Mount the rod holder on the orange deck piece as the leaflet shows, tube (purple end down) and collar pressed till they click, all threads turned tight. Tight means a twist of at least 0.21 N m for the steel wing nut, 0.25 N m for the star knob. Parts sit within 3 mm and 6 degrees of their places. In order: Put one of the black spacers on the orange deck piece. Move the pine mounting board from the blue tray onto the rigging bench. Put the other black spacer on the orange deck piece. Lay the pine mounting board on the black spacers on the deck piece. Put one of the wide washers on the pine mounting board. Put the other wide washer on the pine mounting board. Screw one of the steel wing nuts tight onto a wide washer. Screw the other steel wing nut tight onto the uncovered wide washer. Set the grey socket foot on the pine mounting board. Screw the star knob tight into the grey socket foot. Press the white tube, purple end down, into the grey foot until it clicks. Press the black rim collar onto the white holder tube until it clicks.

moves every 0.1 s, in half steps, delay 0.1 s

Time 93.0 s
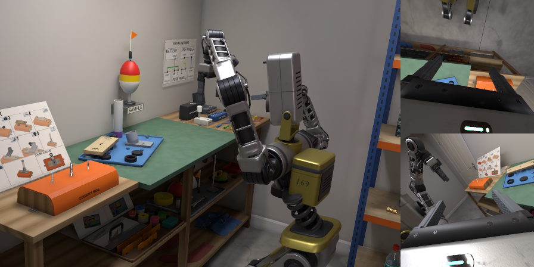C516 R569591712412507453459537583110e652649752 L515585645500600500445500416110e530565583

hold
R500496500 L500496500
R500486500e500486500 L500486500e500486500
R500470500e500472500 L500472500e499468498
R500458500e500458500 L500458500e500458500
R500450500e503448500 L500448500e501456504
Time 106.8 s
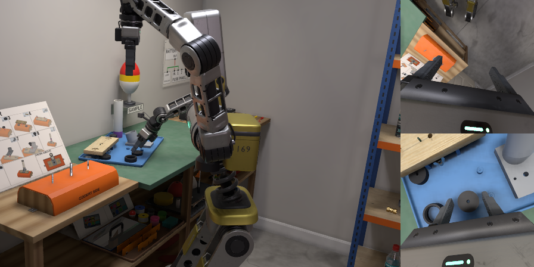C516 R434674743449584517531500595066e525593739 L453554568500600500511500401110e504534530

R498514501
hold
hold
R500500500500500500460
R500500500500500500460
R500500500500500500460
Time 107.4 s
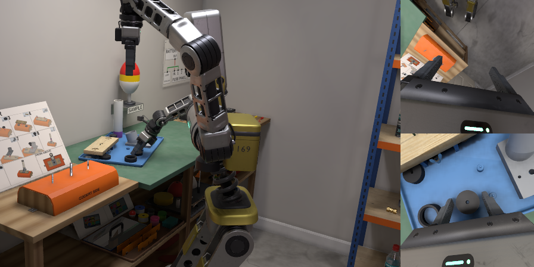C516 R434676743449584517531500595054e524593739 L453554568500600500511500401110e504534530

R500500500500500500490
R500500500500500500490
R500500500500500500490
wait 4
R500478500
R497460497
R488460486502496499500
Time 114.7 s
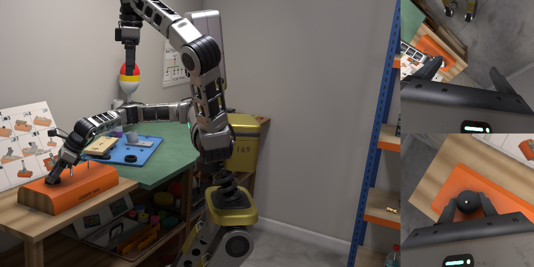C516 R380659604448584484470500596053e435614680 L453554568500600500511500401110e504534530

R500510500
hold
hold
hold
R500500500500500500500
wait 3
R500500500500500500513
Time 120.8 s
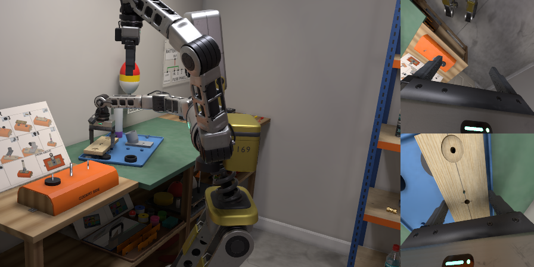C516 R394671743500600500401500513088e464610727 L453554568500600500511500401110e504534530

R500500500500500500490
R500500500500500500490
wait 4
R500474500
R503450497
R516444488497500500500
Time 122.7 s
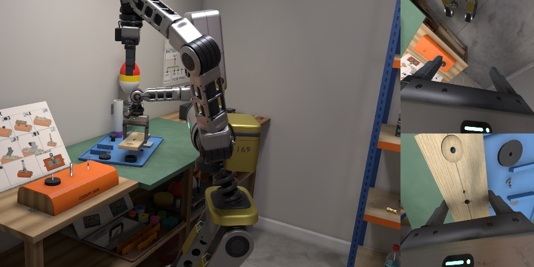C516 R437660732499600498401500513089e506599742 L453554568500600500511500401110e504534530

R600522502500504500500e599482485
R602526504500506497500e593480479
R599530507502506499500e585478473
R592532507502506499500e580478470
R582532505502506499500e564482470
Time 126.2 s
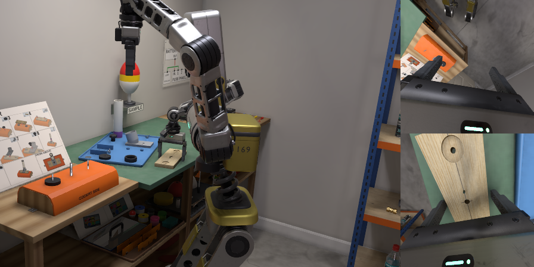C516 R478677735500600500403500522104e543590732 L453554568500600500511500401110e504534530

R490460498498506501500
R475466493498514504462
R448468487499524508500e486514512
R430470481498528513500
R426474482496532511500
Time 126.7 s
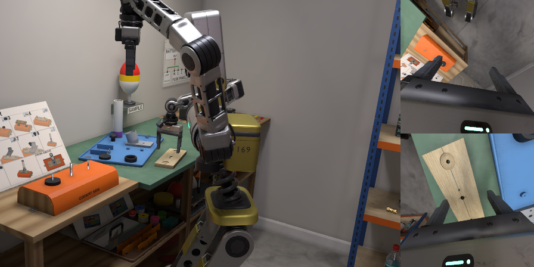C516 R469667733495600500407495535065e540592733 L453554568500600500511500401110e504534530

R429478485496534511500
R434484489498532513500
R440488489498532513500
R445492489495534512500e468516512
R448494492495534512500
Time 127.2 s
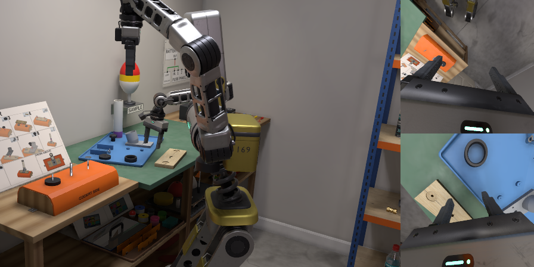C516 R451662729484599500423487563066e530595738 L453554568500600500511500401110e504534530

R451494493496532511500
R452496491496532511500
R454498493498534513500
R457498493498534513500
R459498493496534511500
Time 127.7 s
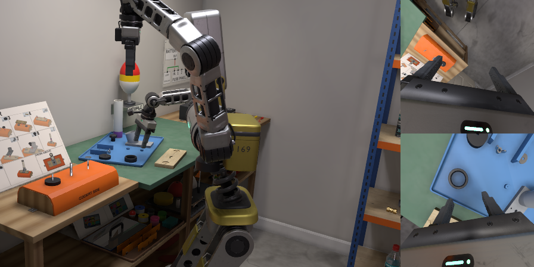C516 R438661727473596504449483584066e521597740 L453554568500600500511500401110e504534530

R459500493496534511500
R461500495496534511500
R462500493496532511500
R464500492496532511500
R464502492496534511500
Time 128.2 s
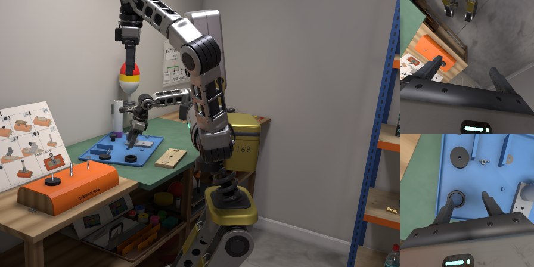C516 R427661725466593510480482596066e512598742 L453554568500600500511500401110e504534530

R465502493496534511500
R466502495496534511500
R466502495498534510500
R467502492498534510500
R467504492496534511500
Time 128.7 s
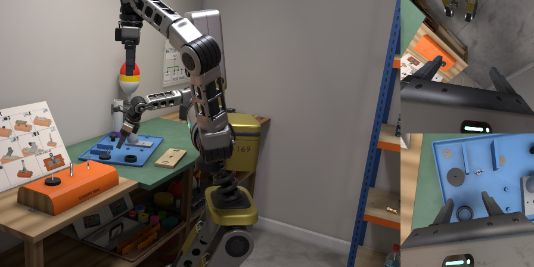C516 R417661723461590520514485598066e502601742 L453554568500600500511500401110e504534530

R469504492496534511500
R471504494498532510500
R471502494498532510500
R472502492498534513500
R474504491498534513500
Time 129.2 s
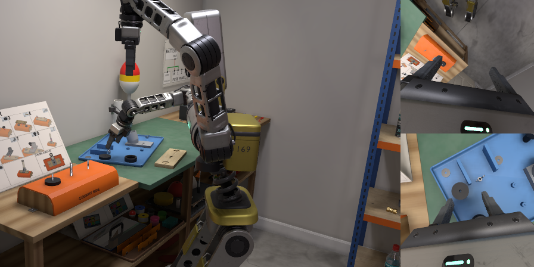C516 R408662721460587530546491588066e491604740 L453554568500600500511500401110e504534530

R475504493498534510500
R478504496498532510500
R483504496498528510500
R490502498498522507500
R496502498498516504500
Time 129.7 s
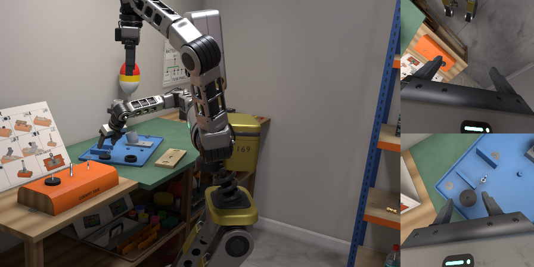C516 R403663720462584539569497573066e483606738 L453554568500600500511500401110e504534530

R497502500500510503500
hold
hold
hold
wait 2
R498518504498500501500
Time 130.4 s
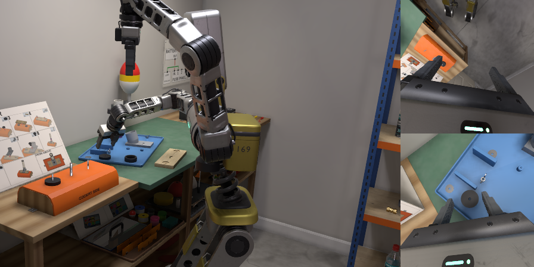C516 R402663720463583542575499567066e481607737 L453554568500600500511500401110e504534530

R495538510
R495546512
R495546507
R497536503e493502498
R497524503
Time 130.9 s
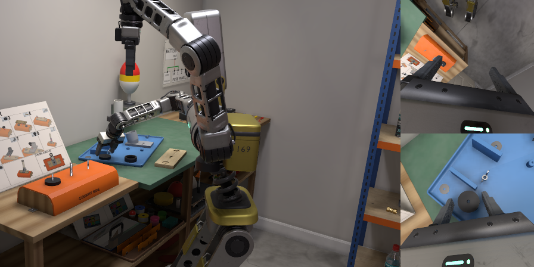C516 R401674722463583541575500567066e480609736 L453554568500600500511500401110e504534530

R498510501
R501504502
hold
R500500500
R500500500500500500460
R500500500500500500460
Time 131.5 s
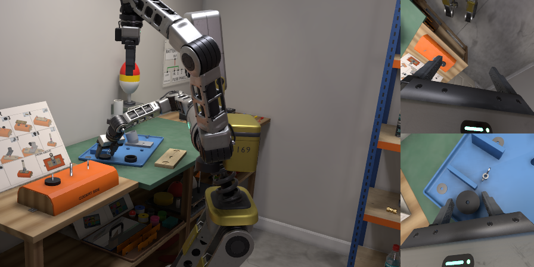C516 R401676722463583541575500567066e480609736 L453554568500600500511500401110e504534531

R500500500500500500460
R500500500500500500490
R500500500500500500490
R500500500500500500490
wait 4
R500478500
R499458496500496500500
R497452481500488500500
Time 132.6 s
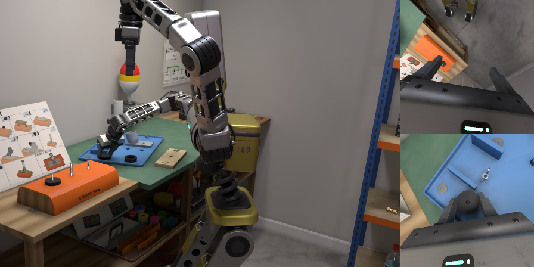C516 R401673722463583541574500567051e481608737 L453554568500600500511500401110e504534531

R497454466500482500500
R491452441499476498500
R487454418499470498500
R483458408500466500500
R482462407500466500500
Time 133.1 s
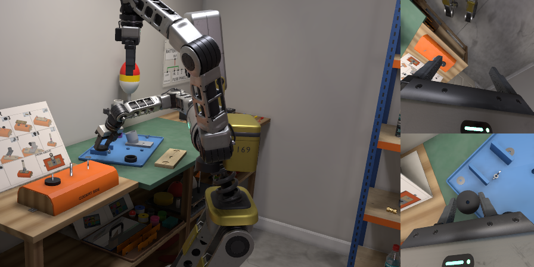C516 R398660707455584532557500582051e477607735 L453554568500600500511500401110e504534531

R479466407499468498500e459496480
R479470404499468498500e453490477
R482472401498466501500
R487472403500466503500
R491476402500468500500
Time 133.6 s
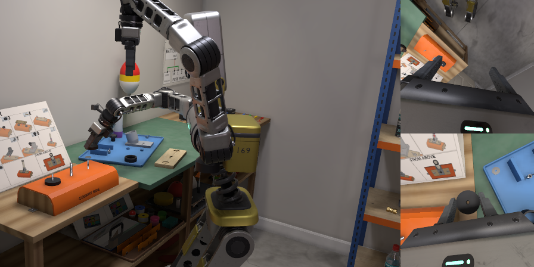C516 R393651680447584515529501596051e465605728 L453554568500600500511500401110e504535531

R495482400500468500500
R500486406498470501500
R508490418498472501500
R511496440500478503500
R511500461501484502500
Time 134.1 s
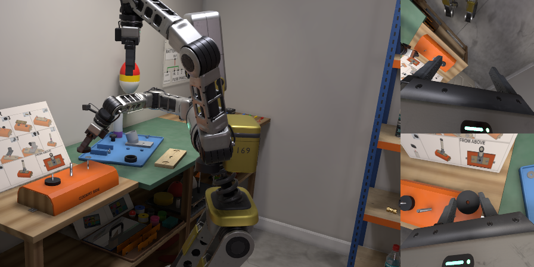C516 R393647657445583501503501600051e456605721 L453554568500600500511500401110e504535531

R507502481500492500500
R502500496
hold
hold
hold
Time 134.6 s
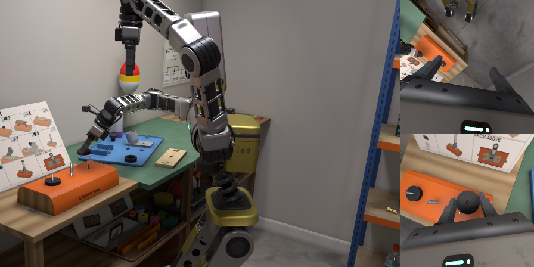C516 R394647652444583497495500600051e454606719 L453554568500600500511500401110e504535531

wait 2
R512502484
R526502469
R528504468
R520506474
R514510482500500497500
R506514492
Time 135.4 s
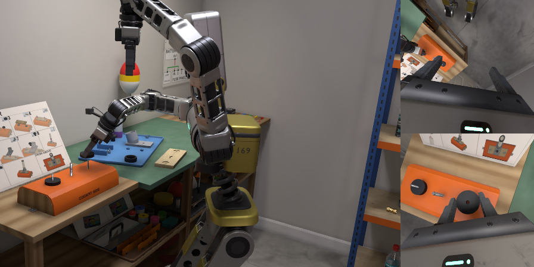C516 R399648645444583497496500600051e451606716 L453554568500600500511500401110e504535531

R502510496500500500500
R502504499
hold
hold
hold
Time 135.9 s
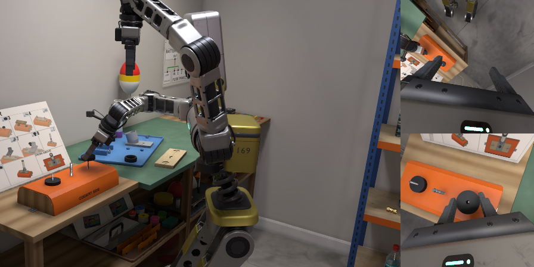C516 R400650644445583497496500600051e450607715 L453554568500600500511500401110e504535531

R498506501
R498510501
R500510500
R500510500e501498502
R502512499e500496500
R500512500
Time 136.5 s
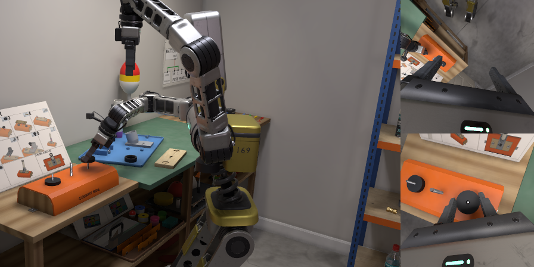C516 R400652644445583497496500600051e451607715 L453554568500600500511500401110e504534530

R500510500
R500510500
R500512500
R500512500
R500510500
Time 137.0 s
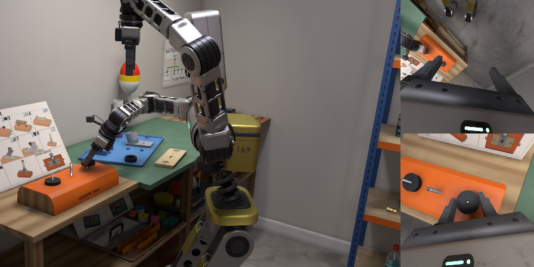C516 R400656644445583498496500600051e451609715 L453554568500600500511500401110e504534530

R500510500
R500510500
R500512500
R500512500
R500512500
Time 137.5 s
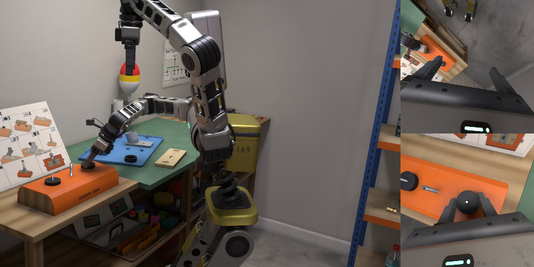C516 R400658644445583497496500600051e451610715 L453554568500600500511500401110e504534530

R500510500
R500508500
R502506499
hold
hold
R500500500500500500500
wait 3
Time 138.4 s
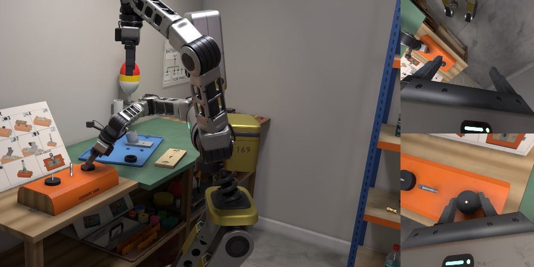C516 R400660644444583498496500600051e451611715 L453554568500600500511500401110e504534530

R500500500500500500515
hold
hold
hold
R500496500
R500476500
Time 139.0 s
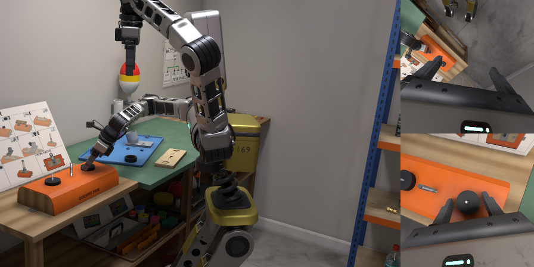C516 R400660644444583498496500600066e451611715 L453554568500600500511500401110e504534530

R501454502500500500538
R508442512503494497500
R517440525505484493500
R528448550508476491500
R538460573511472488500
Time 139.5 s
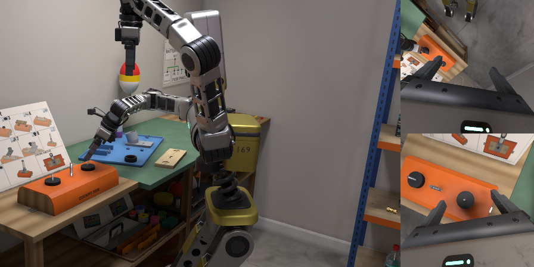C516 R403647648447585495488498599104e453606718 L453554568500600500511500401110e504534530

R544472587511470488500
R546482592511468488500
R549492595512468487500
R550498594509468486500
R552504593509468486500
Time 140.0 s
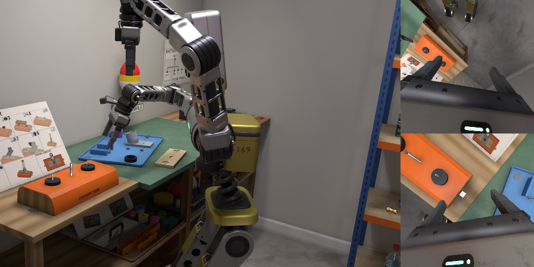C516 R417641676461592490456491589104e483602738 L453554568500600500511500401110e504534530

R555508590509468486500
R561512588511466485500
R565516586511466485500
R568518584509468486500e589502504
R571520581511470488500e588506500
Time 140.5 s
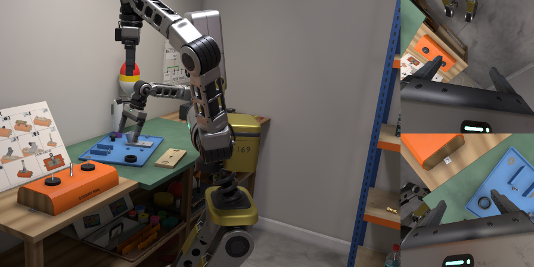C516 R435644700477597488429492570104e510601742 L453554568500600500511500401110e504534531

R574524579511470488500
R577526573508470488500
R580528570508472488500
R581530568509472489500e577500478
R584532565511472491500e574502472
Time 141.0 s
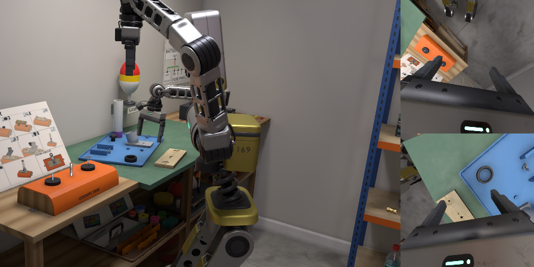C516 R454651718489599491414495550104e529601739 L453554568500600500511500401110e504534531

R584534562511472491500e569496469
R578536556509474489500e562490470
R571534547508476491500e550494472
R550528533508480493500
R530522519506486495500
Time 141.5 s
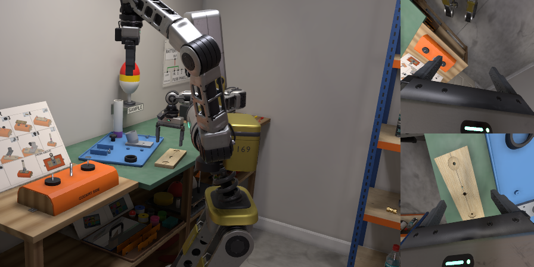C516 R475660733498600497404499527104e547600730 L453554568500600500511500401110e504534530

R514514507
R504504502502498499500
hold
hold
hold
R497524500
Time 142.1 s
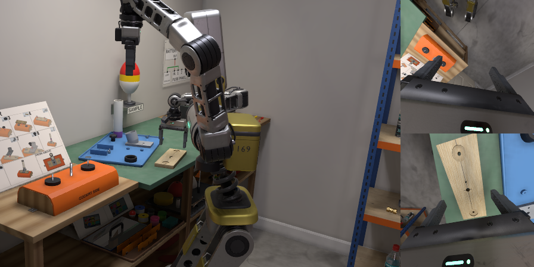C516 R478662735500600500403500522104e549599729 L453554568500600500511500401110e504534530

R497550500
R498560501500498500500
R498558501e488512508
R500546500
R500530500
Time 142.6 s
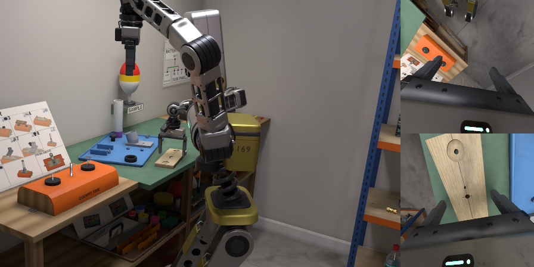C516 R478675735501600500402501521104e547600731 L453554568500600500511500401110e504534530

R500514500
hold
hold
R500500500500500500460
R500500500500500500460
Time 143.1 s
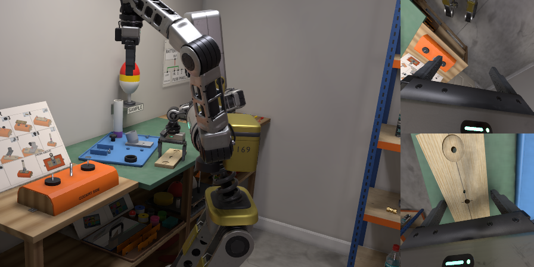C516 R478679735500600500402501521104e546601731 L453554568500600500511500401110e504534530

R500500500500500500460
R500500500500500500490
R500500500500500500490
R500500500500500500490
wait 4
R499480498
R497460497
R485458489
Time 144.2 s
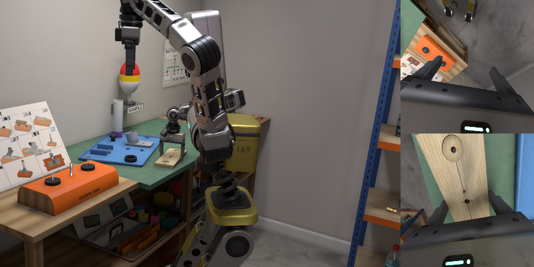C516 R478677735500600500402500522089e546600731 L453554568500600500511500401110e504534530

R470464478500502500500e481506511
R450466464e456510523
R434466449498502501500e436508530
R429468440e426508531
R428468436
